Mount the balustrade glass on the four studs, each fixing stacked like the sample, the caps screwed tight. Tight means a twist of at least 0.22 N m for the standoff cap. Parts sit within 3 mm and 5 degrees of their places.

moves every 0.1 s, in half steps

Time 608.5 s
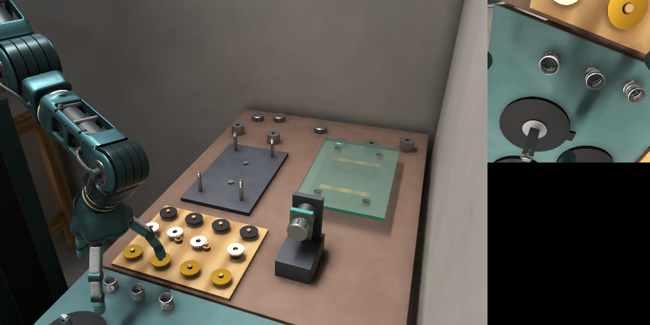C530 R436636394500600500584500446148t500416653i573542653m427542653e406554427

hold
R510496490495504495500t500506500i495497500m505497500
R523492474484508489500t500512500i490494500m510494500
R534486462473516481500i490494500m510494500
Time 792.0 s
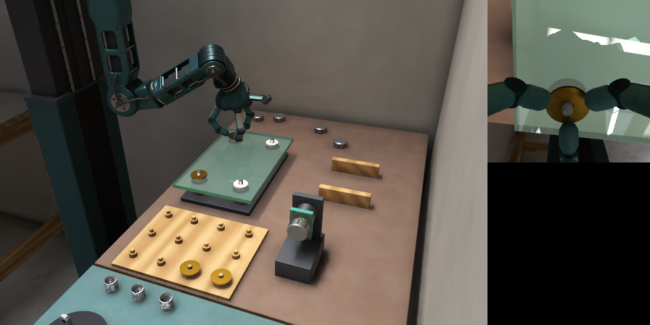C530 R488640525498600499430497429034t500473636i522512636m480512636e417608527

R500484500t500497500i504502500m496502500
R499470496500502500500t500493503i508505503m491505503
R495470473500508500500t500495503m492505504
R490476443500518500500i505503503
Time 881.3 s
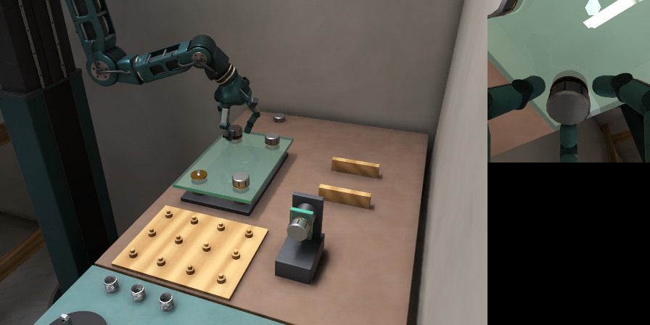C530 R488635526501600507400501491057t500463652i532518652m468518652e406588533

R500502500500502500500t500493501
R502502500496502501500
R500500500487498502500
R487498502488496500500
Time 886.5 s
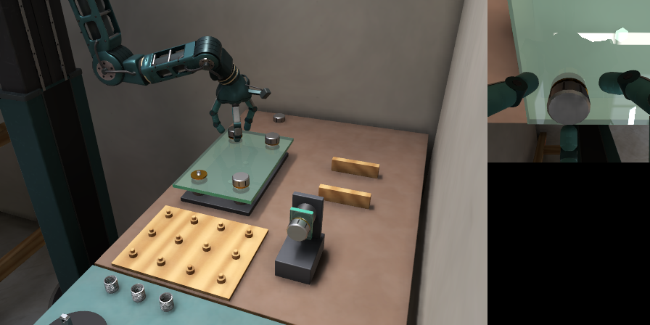C530 R488635525500600500420500440065t500459653i535520652m465520652e411587532

hold
hold
R502500502
R499500504
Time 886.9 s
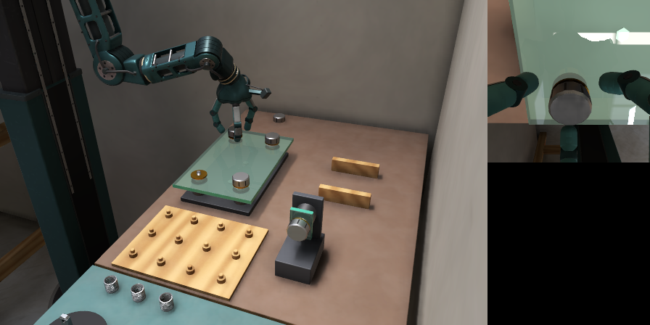C530 R488635526500600500420500440065t500459653i535520652m464521653e411587532

R498500522500496500500
R493498537500494500500
R471498527500494500500
R453500503500494500500
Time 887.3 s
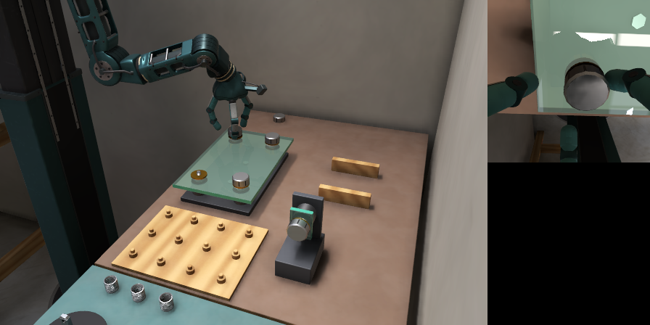C530 R484635531500600500423500437069t500459653i540523653m464521653e408588533

R469502468500494500500
R504500438500494500500i496498500
R529500432502494500500i499499500
R541500445500494500500
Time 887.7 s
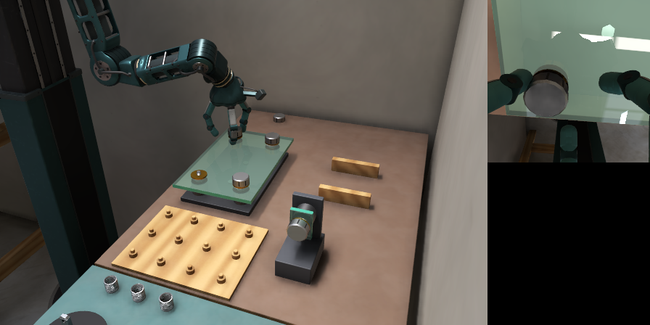C530 R486635520500600501426501433069t500454653i535520652m464521653e410587531

R547502488498494502500t500506499
R550500536500494500500t500504499
R540498560500494500500t500501500
R520498565500494498500
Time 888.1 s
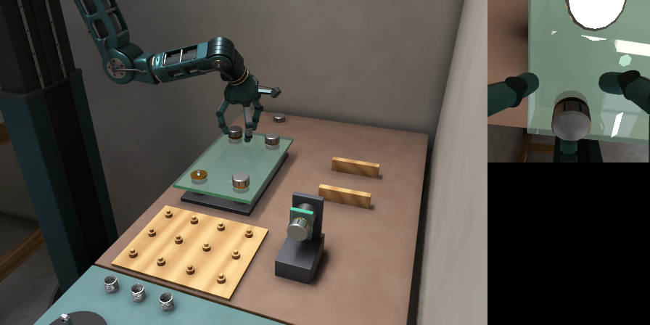C530 R494635527499600500429500429069t500459652i535520652m459524653e419586530

R483498546498494498500t500499500m506496499
R443500522500494500500m505497499
R429500501502494500500m501499500
R434500484502494500500
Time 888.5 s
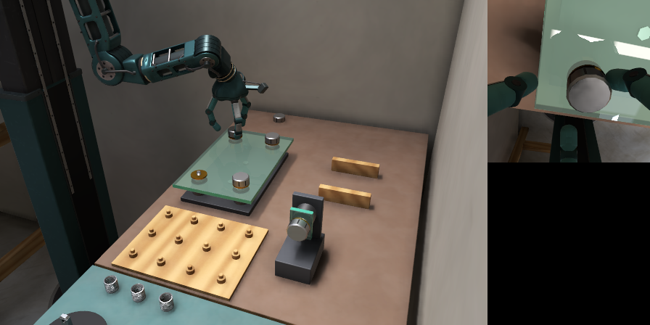C530 R484635530500600500433500426069t500459652i540523653m465520652e410588532

R469500462500494500500
R513500439500494500500i496498500
R540502440500492502500i499499500
R552502453498494502500
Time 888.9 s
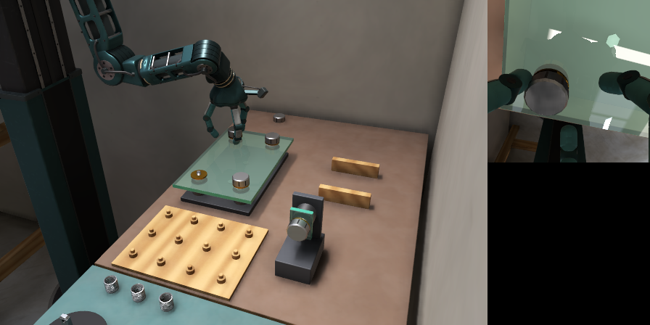C530 R487635520500600500437500422069t500454653i535520652m464521653e413587529

R550502495500494502500t500507499
R543498543500494500500
R529498564500494498500t500501500
R512498567500494498500
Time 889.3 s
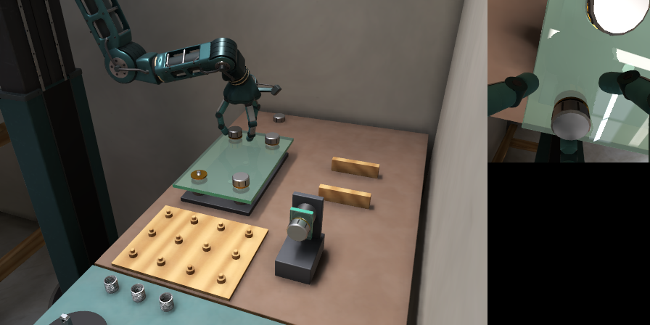C530 R494635527500600500441500419069t500459652i535520652m459523653e421585529

R477498545500494498500m506496499
R441500513500494500500
R427502488500494500500
R436500474502494500500m500500499
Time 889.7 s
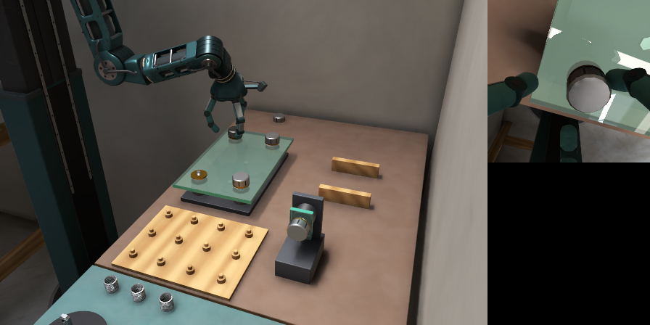C530 R483635529500600500445500416069t500459652i540523653m465520652e411587532

R476500457502494500500m499500500
R523500443500494502500
R549502446500494502500
R558502462498494500500
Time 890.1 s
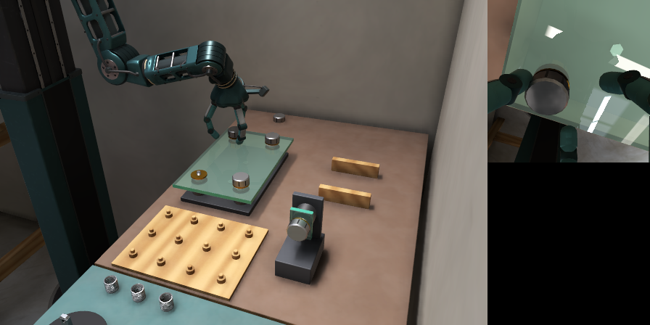C530 R487635520500600501450501414069t500454653i536521652m464521652e416586528

R551500501498494500500t500506499
R536498547500494500500
R518498568500494500500t500501500
R502498567500494500500m502499500
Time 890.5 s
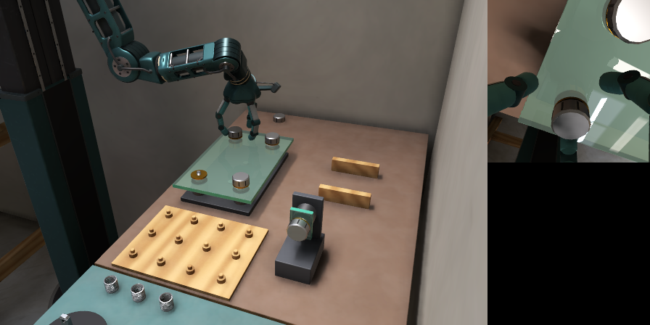C530 R494635528499600500454500411070t500459652i536521652m459524653e423584528

R470500539500494498500m506496499
R438502505500494500500m505497499
R431500479500494500500m502499500
R442500465502494500500
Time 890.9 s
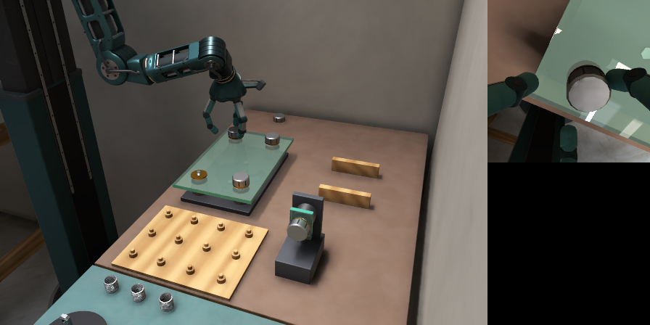C530 R483635529500600500458500409069t500459652i540523653m465520652e413587531

R482500454502494500500m499500500
R530500447500494500500
R557500454498494502500
R563500469498494502500t500501500
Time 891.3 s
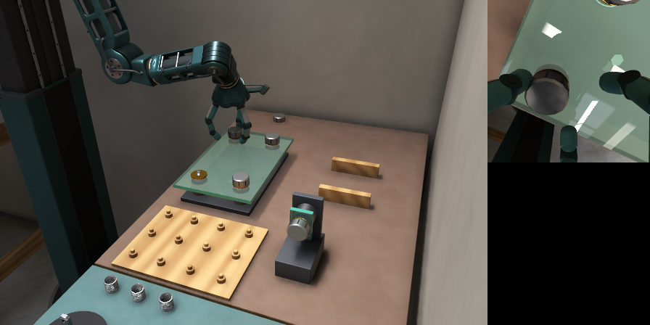C530 R489635520500600500463500407069t500454653i536521652m464521652e419585527

R549502509500496500500t500506499
R527500552500494500500
R507498571498494500500t500501500
R491496568500494498500
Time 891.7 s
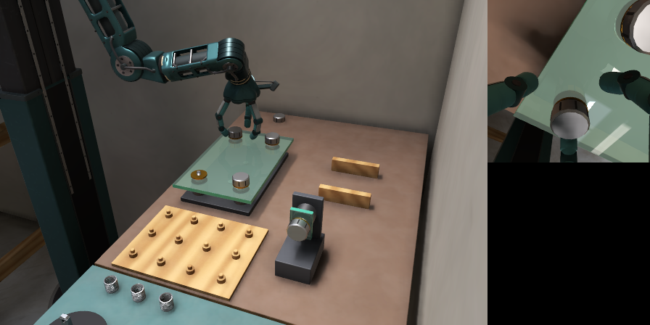C530 R493635529500600500467500405070t500459652i536521652m459524653e425584528

R465498536500494498500m506496499
R440500497500494500500m505497500
R435502469502494500500m501499500
R447502456502494502500
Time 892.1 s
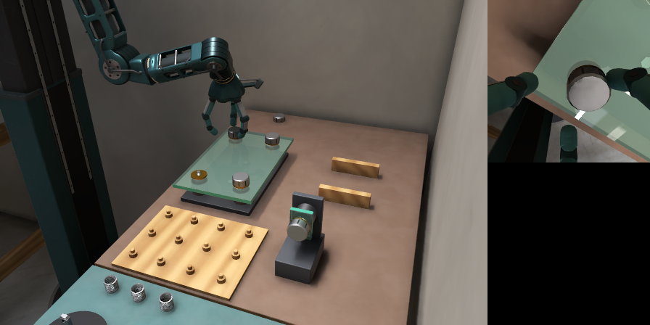C530 R482635528500600500472500404069t500459653i541523653m465520652e415586530

R489500451500494502500
R537498452500494500500i496498500
R564500463500494500500i499499500
R563502479498496500500
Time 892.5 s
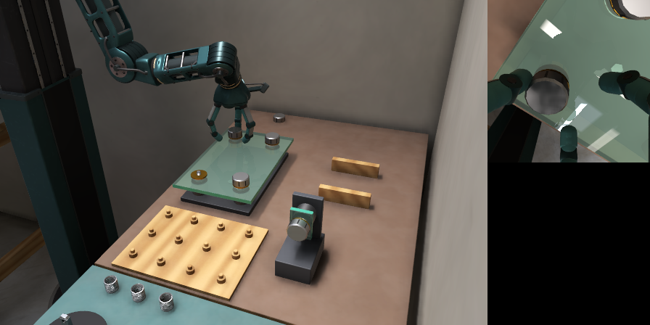C530 R489635520500600500477501403069t500454653i535520652m464521652e422584526

R524500511498498502500t500507499
R482498543
R472498540t500501500
R486498518500500498500
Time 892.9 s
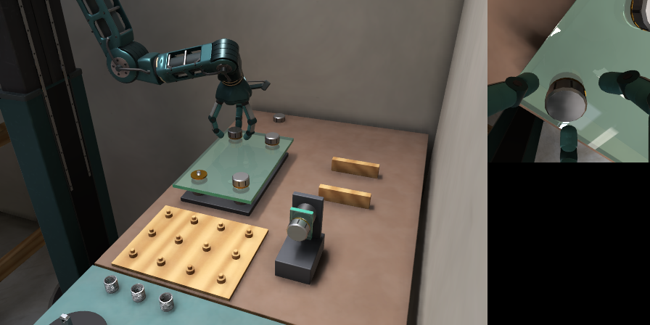C530 R488634525500600500478500403065t500460652i535520652m464521652e422584528

Rt500499500
hold
hold
hold
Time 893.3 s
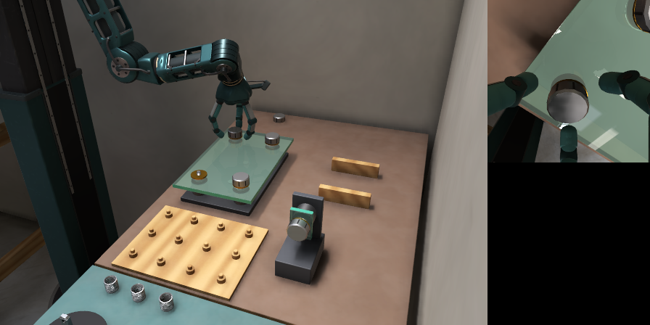C530 R489635525500600500478500402066t500459652i535520652m464521652e422584528

R520500504500498500500
R538498515500494500500
R524498535500494500500
R497500546500494500500
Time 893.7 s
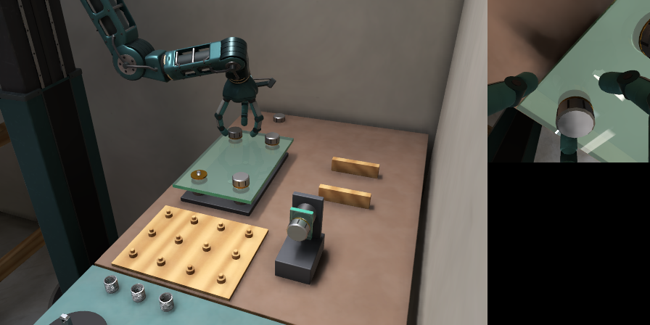C530 R493635530499600500481500402069t500459652i535520652m459523653e426583528

R463500522500494498500m506497499
R438500484500494500500m505497500
R436500462500494500500m501499500
R454500453500492500500
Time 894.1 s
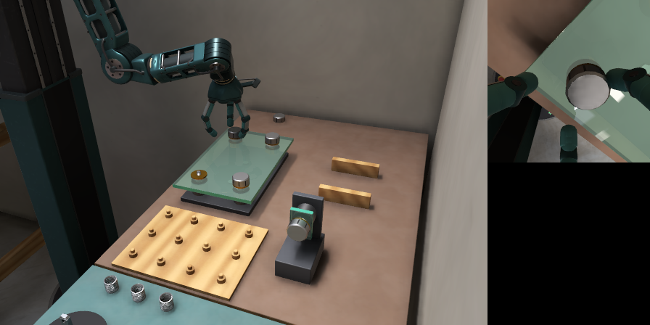C530 R482635527501600500487500401069t500459652i541523653m465520652e417586529

R499500453500494502500
R547500458500494502500i496498499
R569500470500494500500i499499500
R563500487498490498500
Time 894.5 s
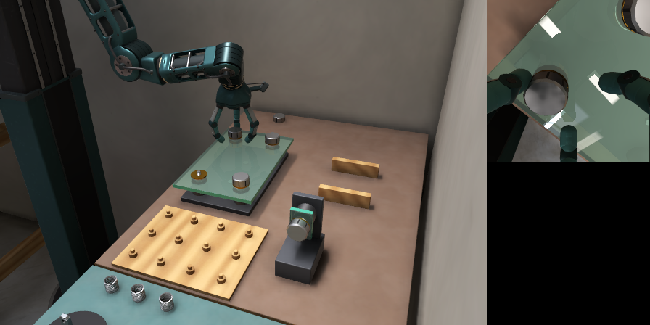C530 R490635520500600500492500400069t500453653i535520652m465520652e425583525

R519500518496470487500t500507499
R471502545495452481500
R464502538497466485500t500501500
R485498515499488494500
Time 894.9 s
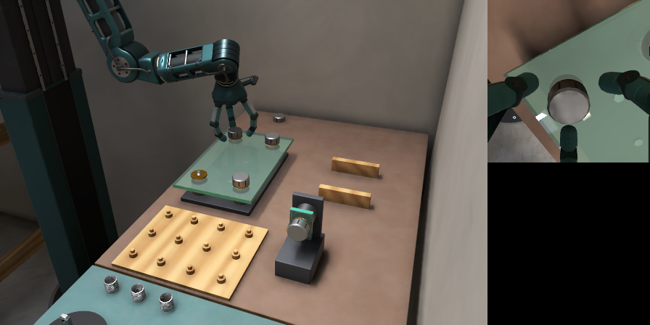C530 R488635526511599499517497401065t500459652i535520652m465520652e422584528

R500500502
hold
hold
R500500498500500500500
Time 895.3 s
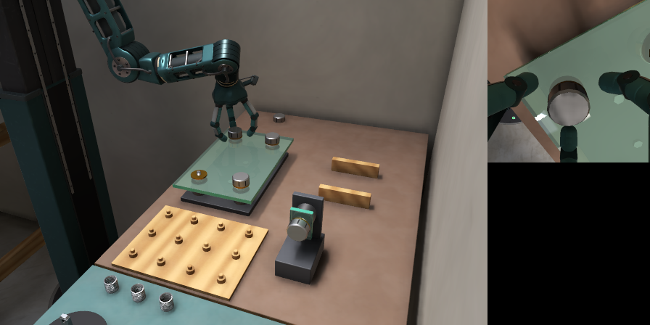C530 R488635526510599499517497401065t500459652i535520653m465520652e422584528

Rt500505500i496497500m504498500
hold
Rt500505500i496497500m504498500
Rt500505500i496497500m504498500
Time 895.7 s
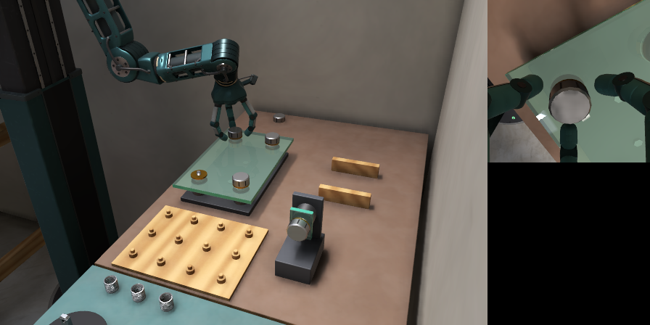C530 R488635526511599499517497401056t500464652i531518652m468518652e422584528

Rt500505500i496497500m504498500
Rt500505500i496498500m504498500
Rt500505500i496497500m504498500
Rt500505500i496498500m504498500
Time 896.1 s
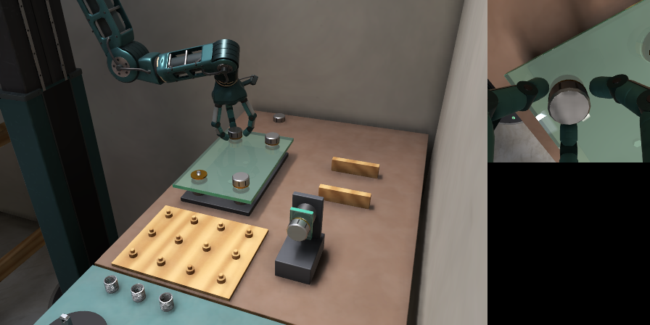C530 R488635526510599499517497401045t500471652i527515652m473516652e422584528

Rt500505500i496498500m504498500
Rt500505500i496498500m504498500
R500500500t500505500i496498500m504498500
Rt500499500i496497500m504498500
Rt500499500i499500500m504498500
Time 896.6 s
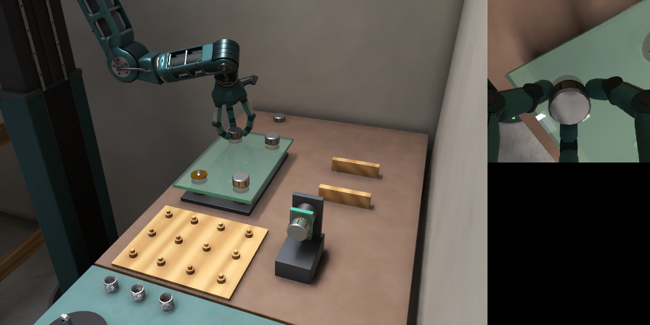C530 R488635526510599499517497401036t500474653i523513653m477513653e422584528

Rt500512495i485492493m514492494
Rt500525488i472484482m527484483
Rt500526487i469482480m530483481
R500500500500518500500t500522489i472484483m526485484
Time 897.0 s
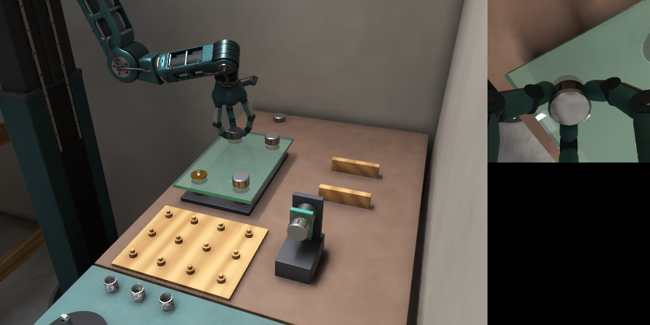C530 R488636526510600499515497401031t500477652i521512652m479512652e422584528

R500498500500552500500
R500498502498578498500t500523489i472484483m528484483
R502498502498588498500t500526487i468482479m531482479
R502498500500588498500t500529484i465480475m534480475
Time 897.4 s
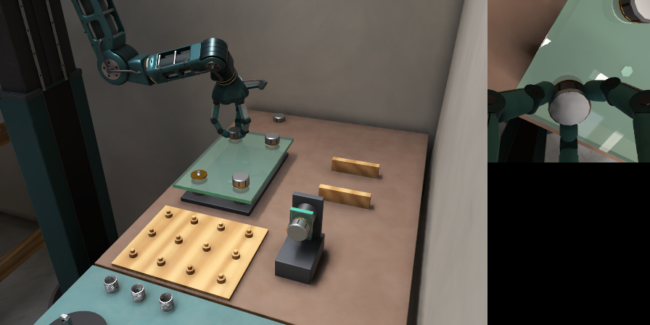C530 R488636526507600493459497409031t500477652i521512652m479512652e415587530

R502498500500586498500t500530483i464479473m536480474
R502498500498588500500
R500498500498592500500
R500498502500592498500
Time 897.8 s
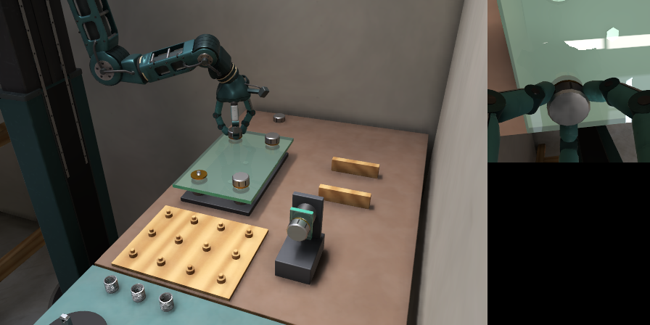C530 R488636526501600490412496452031t500477652i520512652m478513652e408588533

R502498502498590498500
R504496499496570497500
R499496496498536498500t500527485i462479472
Rt500524486i460478471m535481475
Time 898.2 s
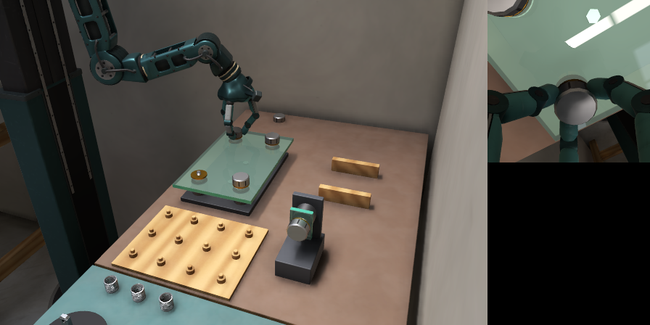C530 R489636527499600491401498488030t500481650i524514653m480512651e407588535

R493496493498506500500i460478471m535481475
Ri460479471m535482475
Rt500513494i477488489m520490490
R495496495498508502500t500501500i499500500m501500500
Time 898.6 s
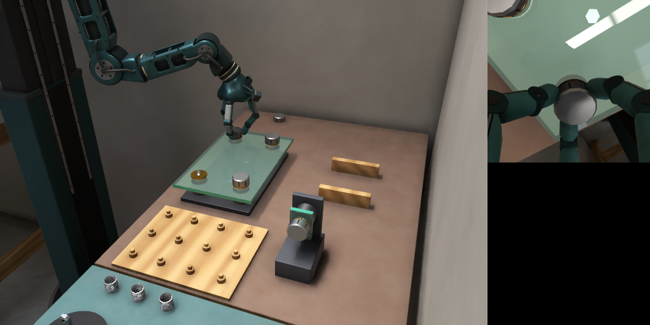C530 R489636527499600490401498489031t500481651i524514653m480512651e407588535

Rt500499500i501500500m499500500
R493498493498502500500t500499500i501500500m499501500
Rt500499499i501501499m499501499
R494500497500502502500t500499499i502501499m499500499
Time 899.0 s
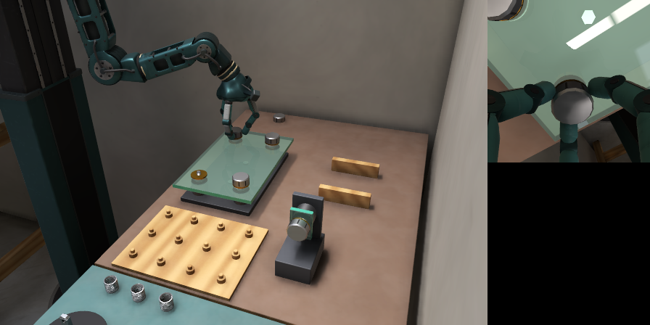C530 R489635526499599490400498491037t500476651i526515653m476514652e407588535

R496492497t500491500i506503500m493504500
R498478498500502502500t500484500i508505499m488507500
R504470509500498500500t500484501i506504500m487507501
R515472527502492500500t500492501m494503501
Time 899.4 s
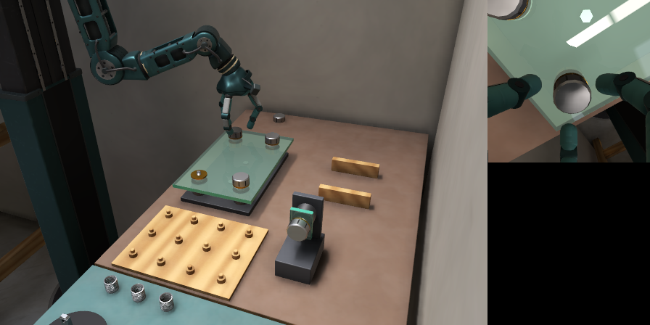C530 R489630527499600490400498490062t500461652i533519653m465520652e408588535

R530484548504486499500t500499501m499500501
R544498567504480499500
R550508579507478497500
R554510583509478498500
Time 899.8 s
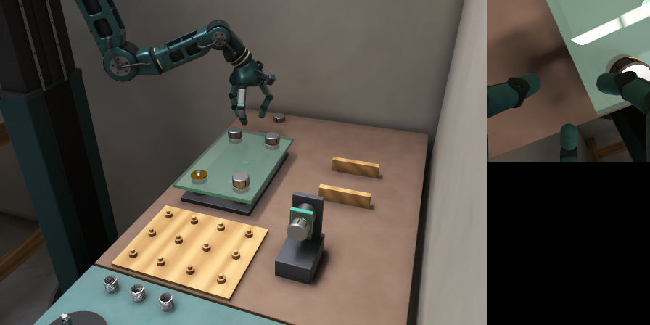C530 R499630542501600494403500476061t500461653i534519653m466520653e416587537

R554514583509480498500
R554516583509482498500
R552516583511482498500
R550518581511484498500
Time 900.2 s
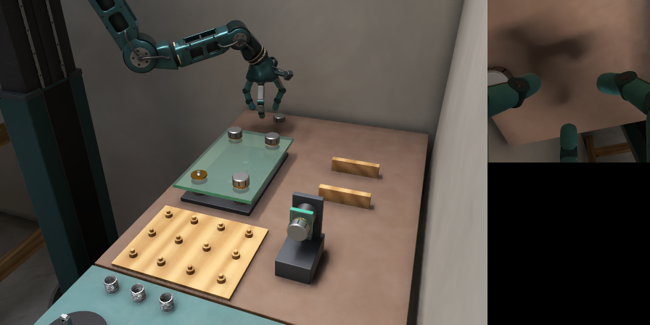C530 R511634561502600501407503462061t500461653i534519653m466520653e427583541

R547518574509486498500
R544518567509488498500
R536518556507490497500
R530516546505492497500
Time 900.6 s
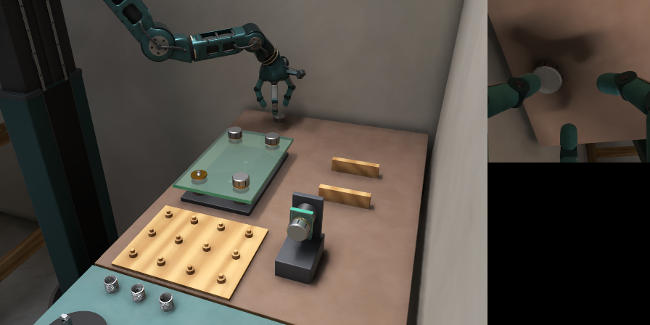C530 R520638575503600506411505455061t500461653i534519653m466520653e438577547

R522516535504494499500
R514514525
R508510514
R503504505
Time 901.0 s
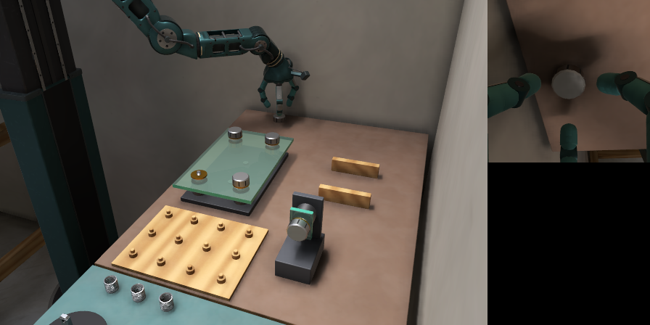C530 R523641580503600507412506453061t500461653i534519653m466520653e443573549

hold
hold
R502520498t500503500i497498500m503498500
R504538499t500505500i495497500m505497500
R504538501t500505500
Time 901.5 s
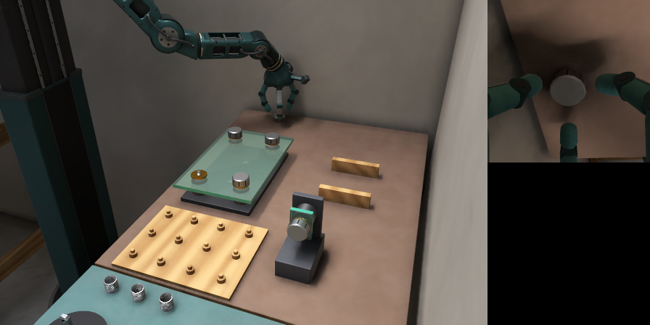C530 R523645580503600508412506453056t500464653i532518653m468518653e445572550

R502530500t500505500i495497500m505497500
R500518500t500505500i495497500m505497500
R500508500t500505500i495497500m505497500
R498504500t500505500i495497500m505497500
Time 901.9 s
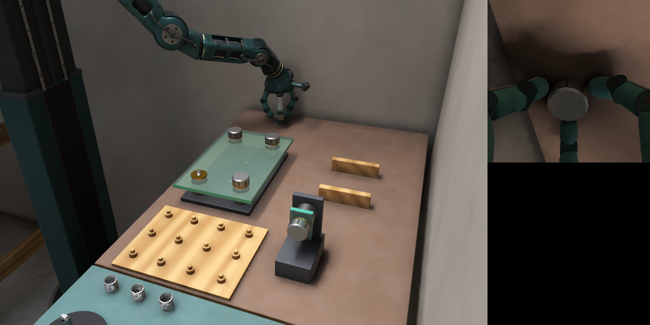C530 R524649580503600507412506453043t500470653i526515653m474515653e447571550

Rt500505500i495497500m505497500
R500502500t500505500i495497500m501500500
Rt500500499i495497500
R500502500502498500500t500504499i495497498m506496498
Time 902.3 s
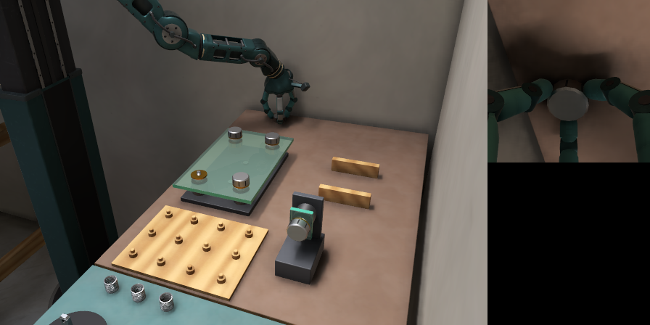C530 R524650580503600507412507453037t500473653i522513653m475514653e447571550

Rt500510496i488493494m515491494
R500502500500500500500t500517493i481489489m522487489
Rt500515494i483490491m520489490
hold
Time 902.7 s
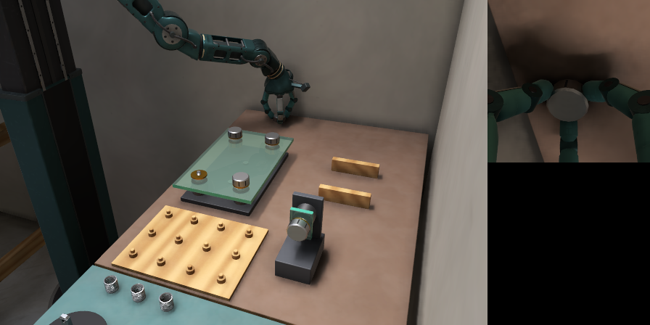C530 R524650580503600508412507453033t500474652i520512652m478513652e447571550

R500496500t500515494i483490492
R498480498t500516494i482490491m520488490
R494460489500498500500t500516493
R482452466500494500500t500517493i481489490m521487489
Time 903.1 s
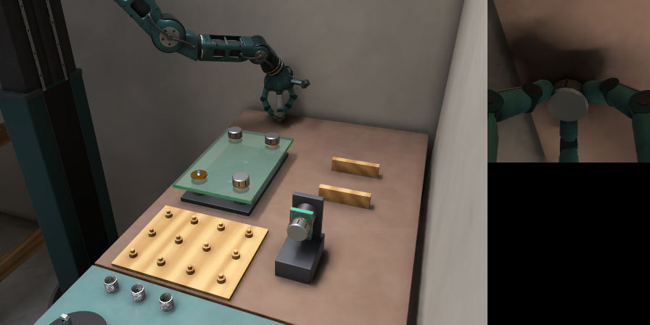C530 R523646579503600508413507452033t500474652i520512652m478513652e444573549

R468454441500492500500i480488489m522487488
R457458425500490500500t500518492m522486488
R453462414500490500500
R453466412500490500500
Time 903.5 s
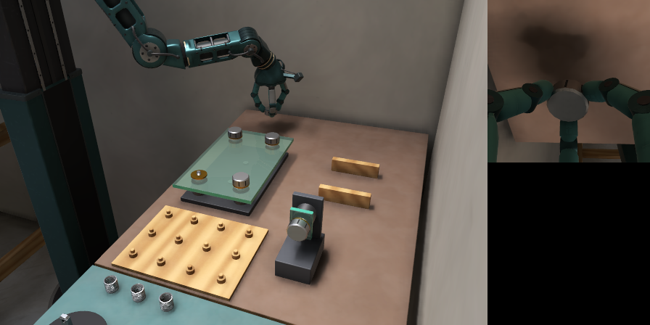C530 R514636564503600508416507446033t500475652i520512652m478513652e432581541

R454468410500488502500
R452472410500488502500
R450472407500490502500
R450474407500490502500
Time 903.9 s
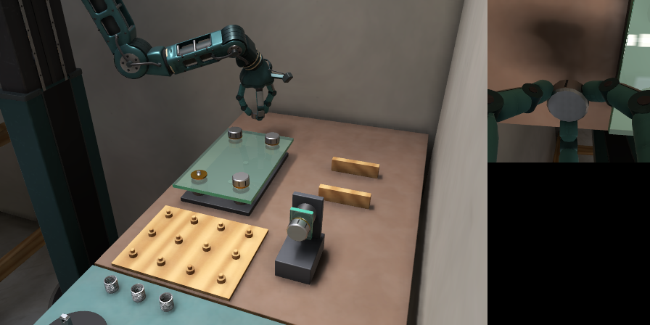C530 R504630544502600508421507439033t500475652i520512652m478513652e423584533

R452476408500490500500
R452476408500492500500
R452478408500494502500
R450480407500496502500
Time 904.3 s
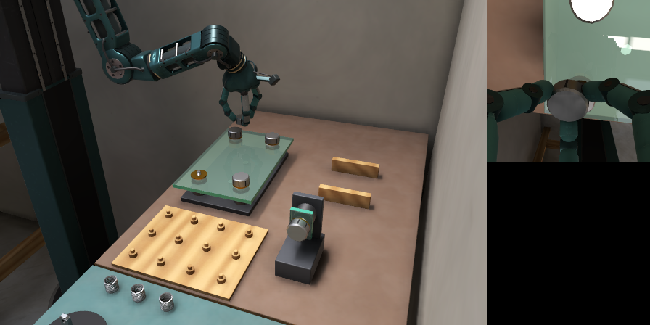C530 R493625524502600509425507435033t500475652i520512652m478513652e418586528

R450480407500496502500
R451482405
R453482406m522486488
R453484406498502502500m522486488
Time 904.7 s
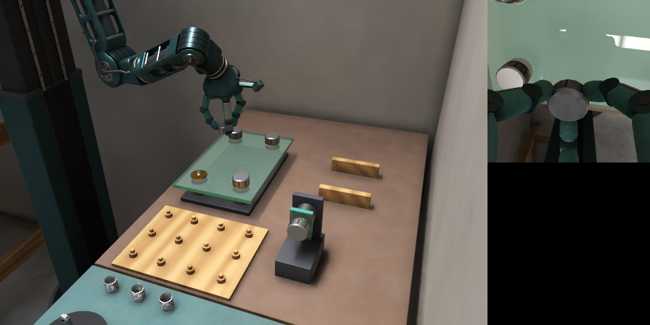C530 R481621503502600509426507433033t500475652i520512652m478513652e416585522

R452486408498504502500m522486488
R455492416500504500500m522486488
R459496423500506500500m522486488
R465500435500506502500m522486488
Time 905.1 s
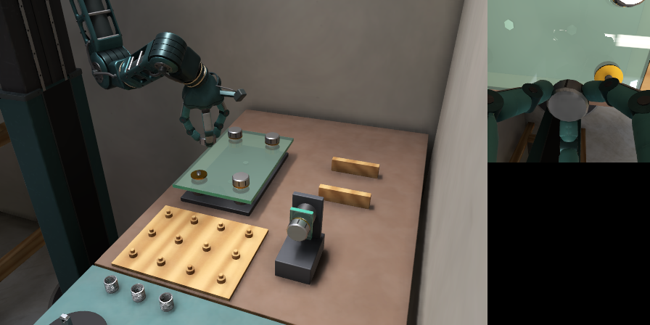C530 R471619484502600509424507436033t500475652i520512652m478513652e415584515

R471504448m522486488
R480510464m522486488
R488512477m522485488
R494508489m522485488
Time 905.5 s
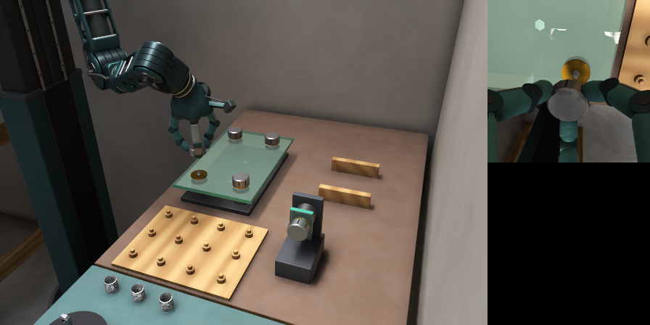C530 R467621475502600509423507437033t500475652i520512652m478513652e414583511

Rm522485488
Rm522485488
Rm521485488
Rm521485488
Rm521485488
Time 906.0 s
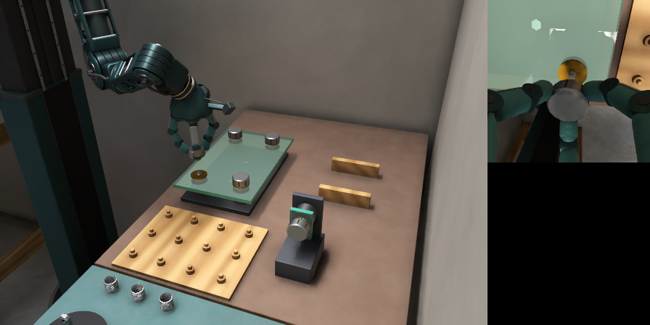C530 R466621475502600508423506437033t500475652i520512652m478513652e414583510

R500518500502500500500m521485488
R502554498508500501500m521485488
R500562498510500502500m521485488
R500538498m521485488
